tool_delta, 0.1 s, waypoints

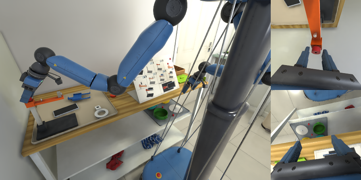R 411 496 861, -18 94 30, -86 0 -51, 94. L -508 314 493, -58 80 -17, 27 -1 -96, 40. Base. Camera 538, -1 50 87, 100 1 0

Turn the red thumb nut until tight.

R500500500500500499500 L493497480 B500500500
